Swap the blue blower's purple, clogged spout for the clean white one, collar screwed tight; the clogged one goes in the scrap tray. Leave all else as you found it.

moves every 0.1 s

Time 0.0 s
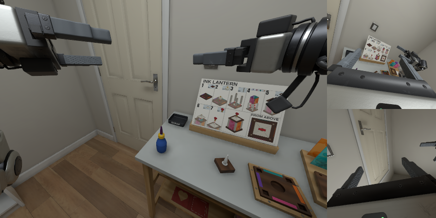C527 R528499323442507581419511442110e598557276 L467498317579507561559464428110e397561289

hold
B505500498
B518500493
B534500488
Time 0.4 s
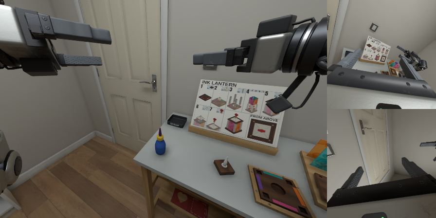C527 R530500324442507581419511442110e600558277 L469498319579507561559464428110e399562289

B546499484
B549499483
B543499485
B529500490
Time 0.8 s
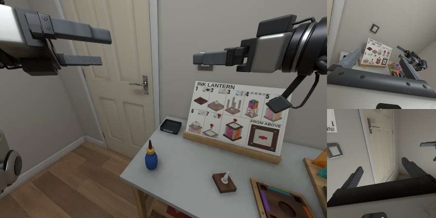C528 R530501326444507582418510443110e599559276 L469500322580507560558464427110e398562292

hold
hold
hold
hold
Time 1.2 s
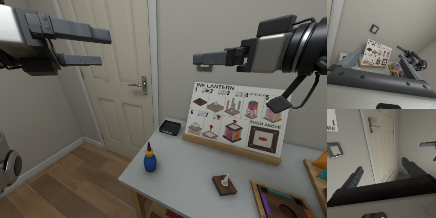C527 R530501325442507581420511442110e601559278 L469499319579507561559464428110e399563291

hold
hold
R499501500499500500460 L500501500500500500475
R496507501496502499460 L500506500500501501500
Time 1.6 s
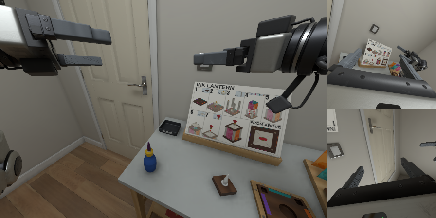C527 R530502325442508581419510442090e600559278 L469500319579507561559464428093e399563291

R491514502492504498460 L500513500500502503500
R486522504487506497476 L500522501499504504500
R482527505484507496500 L500529502499505505500
R480529506483507496500 L499536504500505506500
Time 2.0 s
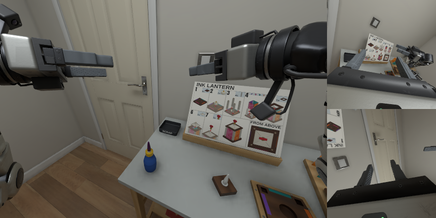C527 R524511326450526583415503448050e596555282 L469510320582513557557467425085e400570287

R480529505483507496500 L497542505500505507500
R479529505482508495500 L496545506500505508500e509533479
R478529505482508495500e479483514 L495545505500505508500e510531478
R478529504483507496500e485479510 L495545504500505507500
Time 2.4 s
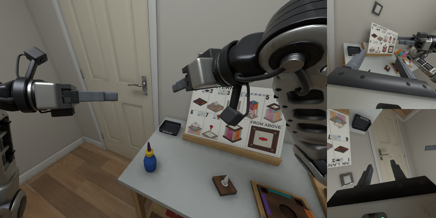C527 R515524329462550577409497458050e587549289 L467529322584521550555473421085e404584278

R479529504483507496500e488476508 L495545504500504506500
R478528503483507496500e487472507 L495545503500503506500
R478528503482507496500e484473507 L495545501501503506500
R478527502482507496500e483474506 L496545498501503506500
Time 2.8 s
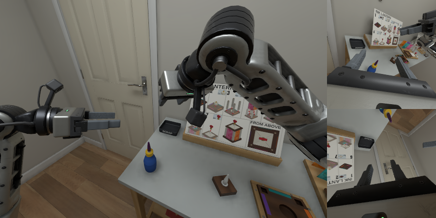C527 R505537330473571565405493469050e582538292 L465548323584528546552479417085e408595266

R479528501483507496500e481476505 L498546497501502506500
R479527500483507496500e477481505 L499545496502502506500
R480526500483507497500e474487505 L500545494502502506500
R481526499483507497500e472493505 L502544493502501505500
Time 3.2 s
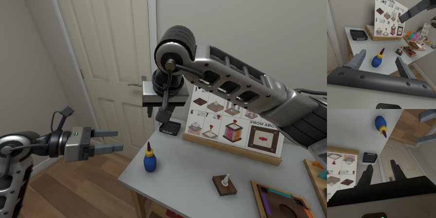C527 R496548330484587547402492482050e572529294 L465568321583533545552485416085e413603251

R482526498483507496500e472495504 L504544492503501505500
R484526498483507496500e474492502 L507543492504501505500
R485525498483507496500 L509541493504500505500
R488525497482507497500 L512535496504499505500
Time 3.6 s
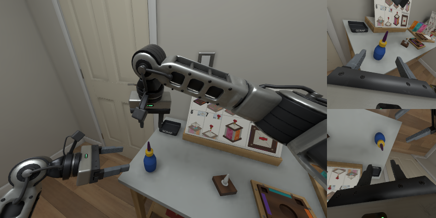C527 R488558327493596528400495492050e558528293 L465584316581536546552493415085e418608233

R490525496482506497500e478499500 L514528500504499504500
R494524496484506496500e481495499 L513519503503499503500
R497520496486506497500e485498499 L511512504502499502500
R498516497491504498500e489504500 L508507504
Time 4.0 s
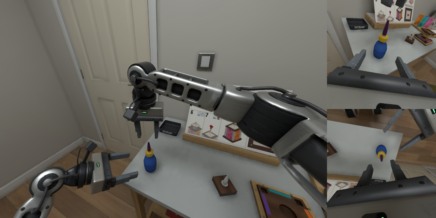C527 R487569328500600502400499503050e552527295 L474593319579538549553500415085e425608229

R500511500496502499500e495502500 L505504503
Re500503500 L502501502
R500501500 L501500501500500500500
hold
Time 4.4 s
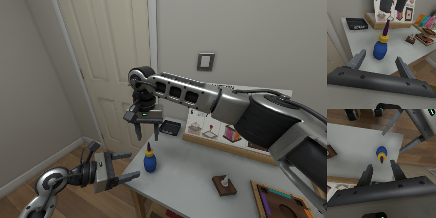C527 R487571328500600500400500504050e550529295 L474594320579537549553500415085e426608230

hold
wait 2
R500507501500503500500 L505503503
R500516501500507500500 L512508508
R500527502500511500500 L520514515
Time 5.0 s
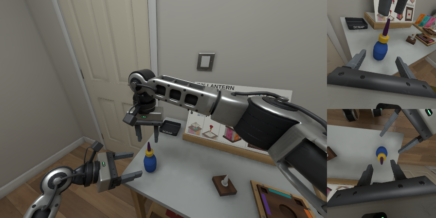C527 R487574328500600500400500509050e551530295 L477595321579538549553500415085e428609231

R500534502500514500500 L526517519
R500535501500511500500 L527517518
R500531500500505500500 L524515515
R500522500 L518511511
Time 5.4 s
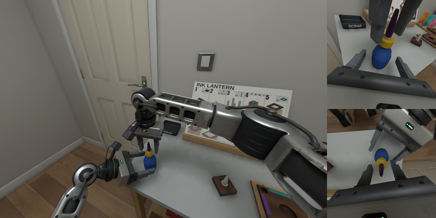C527 R487588328500600500403500523050e551537296 L488602329579537549553500415085e434611236

R500514500500504501500 L511507507e511503504
R500506500500520500500 L505503503
R500502500500538500500
R500500500500547500500
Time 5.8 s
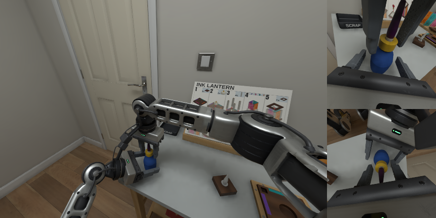C527 R487591328500600500413500550050e551539296 L491604330579538549553500415085e437611238

R500500500500549500500
R500500500500550500500
R500500500500546500500
R500500500500529500500
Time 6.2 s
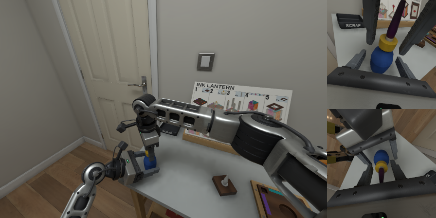C527 R487591328500600500467500594050e551540296 L491604330579538549553500415085e437611238

R500500500500511500500
hold
hold
R500500500500500500460 L500500500500500500460
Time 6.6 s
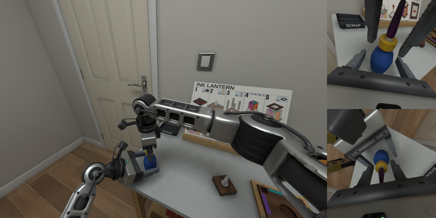C527 R487592328500600500476500597050e551540296 L491604330579538549553500415085e437611238

R500500500500500500460 L500500500500500500460
R500500500500500500467 L500500500500500500460
L500500500500500500460
R500500500500496500500 L500500500500500500490
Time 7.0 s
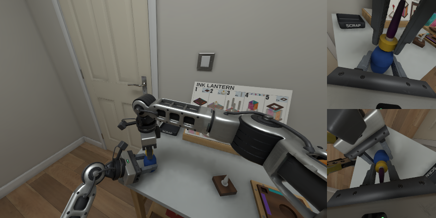C527 R487592328500600500476500597031e551540296 L491604330578538549553500415053e437611238

R500500500500476500500 L500500500500500500490
R500500500500455500500 L500500500500500500490
R500500500500445500500
R500500500500444500500
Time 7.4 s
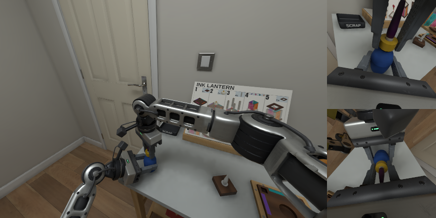C527 R487591328500600500430500571031e551539296 L490604330578537549553500415053e437611238

R500500500500444500500
R500500500500443500500
R500500500500443500500
R500500500500443500500
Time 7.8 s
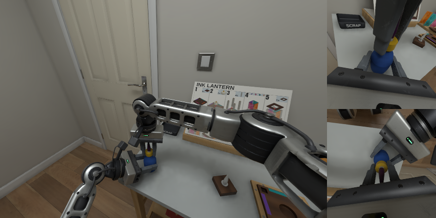C527 R487591328500600500400500496031e552539296 L490604331579537549553500415053e437611238

R500500500500443500500
R500500500500443500500
R500500500500444500500
R500500500500444500500
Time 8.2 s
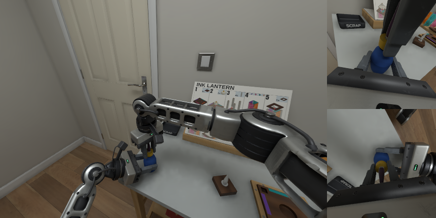C527 R487591328500600500436500423031e552538296 L490604330579537549553500415053e437611237

R500500500500443500500
R499500500500443500500
R499500500500443500500
R499500500500443500500
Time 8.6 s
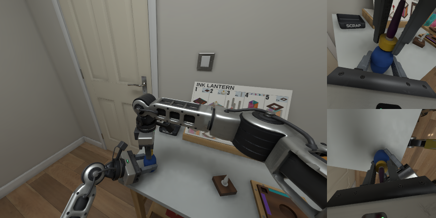C527 R487591328500600500514500401031e551538296 L490604330579537550553500415053e437611237

R500500500500443500500
R500500500500443500500
R500500500500443500500
R500500500500443500500
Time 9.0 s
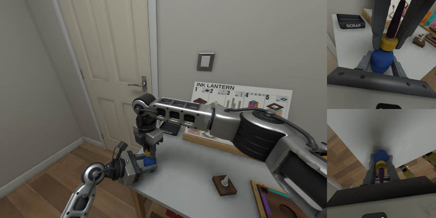C527 R487591328500600500583500444031e551537296 L490604330579537550553500415053e437611237

R500500500500443500500
R500500500500444500500
R500500500500444500500
R500500500500447500500
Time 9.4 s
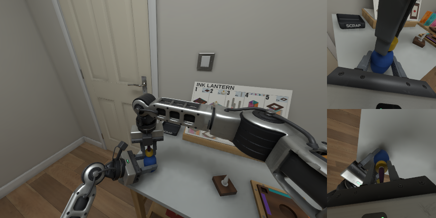C527 R487591328500600500597500523031e551537296 L490604330578537549553500415053e437611237

R500500500500466500500
R500500500500487500500
hold
hold
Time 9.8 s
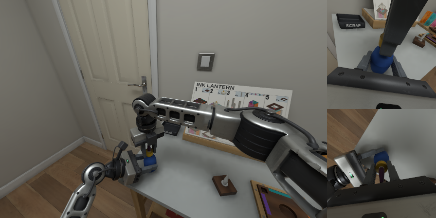C527 R487591328500600500586500551031e551537296 L491604330578538549553500415053e437611238

R500500500500500500512
hold
hold
hold
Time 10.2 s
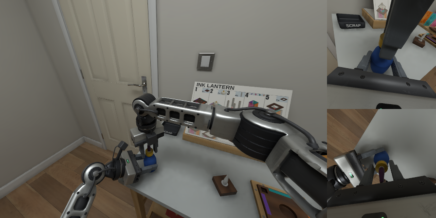C527 R487591328500600500586500551043e551537296 L491604330578538549553500415053e437611238

R500500500500504500500
R500500500500523500500
R500500500500544500500
R500500500501555500500
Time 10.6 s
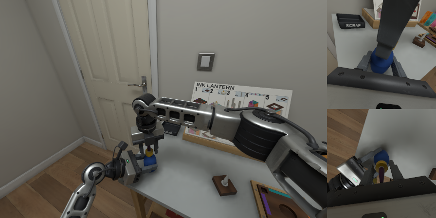C527 R487591328500600500595500531043e551537296 L491604330578538549553500415053e437611238

R500500500501557500500
R500500500500557500500
R500500500500557501500e500503501
R500500500500556500500
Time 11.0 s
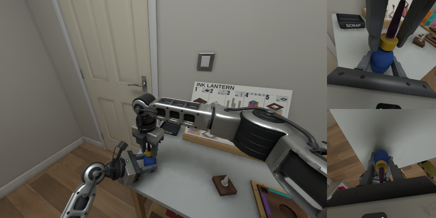C527 R487591328500600500587500450043e551537296 L490604330578538549553500415053e437611238

R500500500500556500500
R500500500500557500500
R500500500500557500500
R500500500500557500500
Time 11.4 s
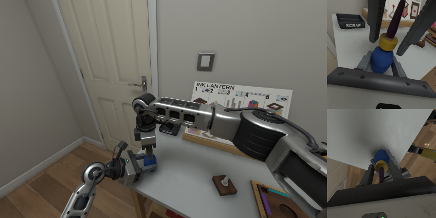C527 R485592326500600500511500401043e549538294 L488605328578538549553500415053e435612235

R500500500501557500500
R500500500501557500500
R500500500500556500500
R500500500500556500500e500504500 Le500499500
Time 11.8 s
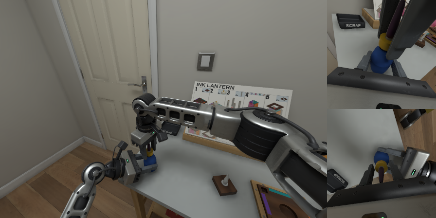C527 R485592326500600500434500425043e549538294 L488605328578538549553500415053e435612235

R500500500500557500500
R500500500500557500500
R500500500500557500500
R500500500500557500500
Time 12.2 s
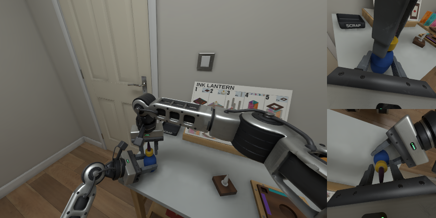C527 R487591328500600500401500488043e551538296 L490604331578538549553500415053e437611238

R500500500500556500500
R500500500501556500500
R500500500501557500500
R500500500500557500500
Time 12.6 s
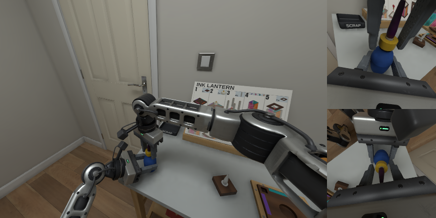C527 R487591328500600500424500565043e551539296 L490604331578538549553500415053e437611238

R500500500500553500500
R500500500500533500500
R500500500500512500500
hold
